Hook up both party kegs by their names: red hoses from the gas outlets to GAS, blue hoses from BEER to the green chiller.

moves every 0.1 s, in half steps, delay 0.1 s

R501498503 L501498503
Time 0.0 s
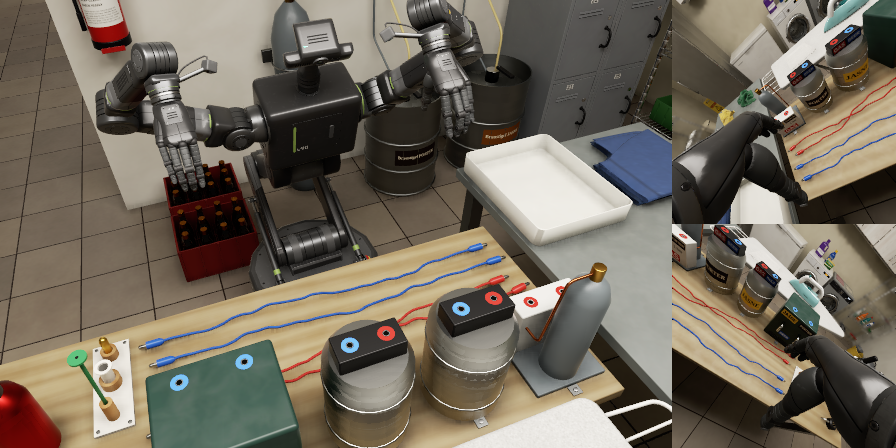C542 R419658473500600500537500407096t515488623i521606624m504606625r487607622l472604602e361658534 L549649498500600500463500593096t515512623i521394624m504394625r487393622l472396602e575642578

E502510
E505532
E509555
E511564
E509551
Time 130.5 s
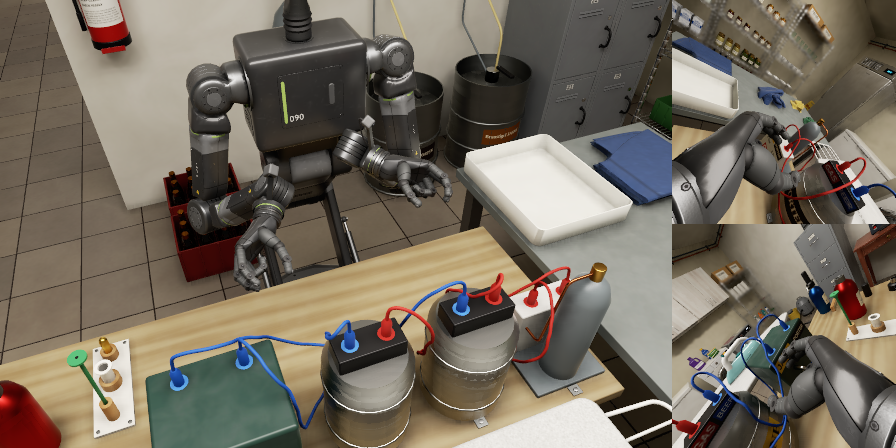C542 R462684419551524417415500448052t515513624i524580625m506580625r490540566l479539560e410721510 L543676463533524409406500466051t515486624i524420625m506420625r490460566l478461559e542719540

hold
hold
R501500498 L501500498
R499502496 L499500496
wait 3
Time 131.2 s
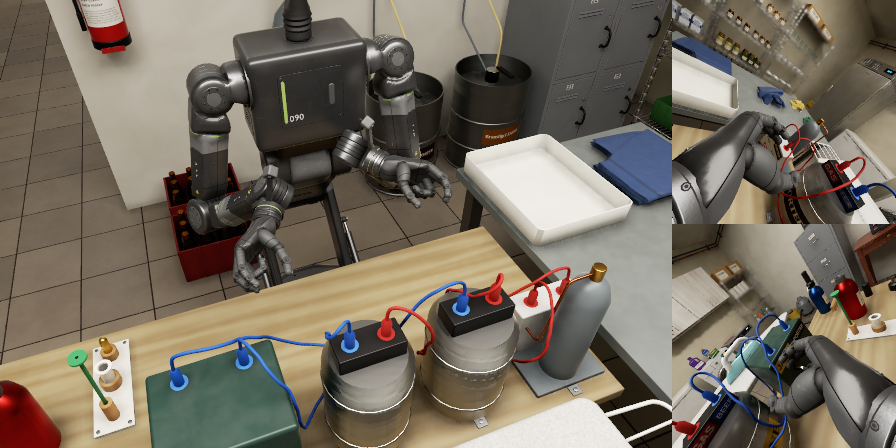C542 R462685418551524417415500448052t515513624i524580625m506580625r490540566l479539560e410721510 L543676463533524409406500466051t515486624i524420625m506420625r490460566l478461559e541719539

hold
hold
hold
hold
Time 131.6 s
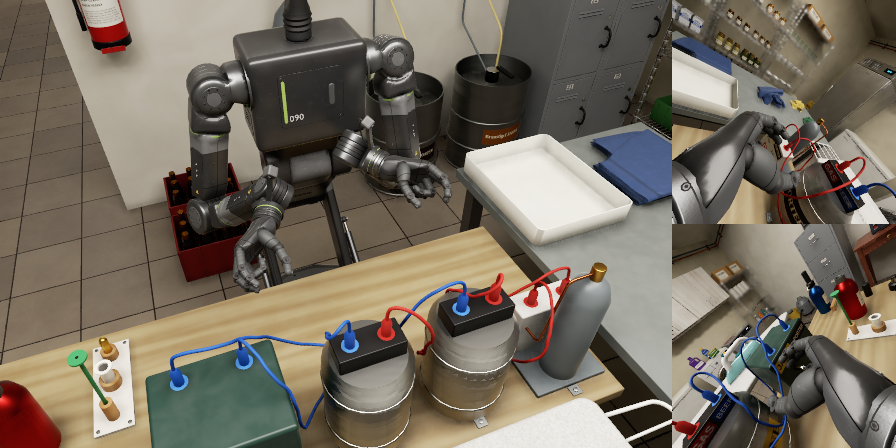C542 R462685418551524417415500448052t515513624i524580625m506580625r490540566l479539560e410721510 L543676463533524409406500466051t515486624i524420625m506420625r490460566l478461559e541719539

hold
hold
hold
hold
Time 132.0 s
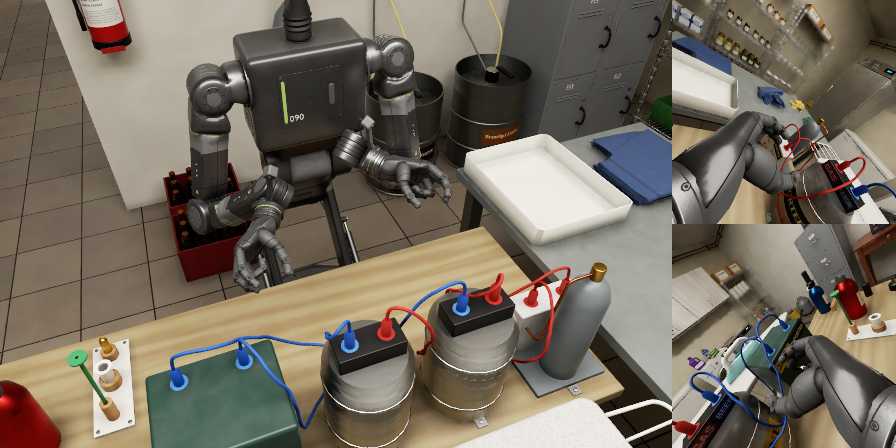C542 R462685418551524417415500448052t515513624i524580625m506580625r490540566l479539560e410721510 L543676463533524409406500466051t515486624i524420625m506420625r490460566l478461559e541719539

done
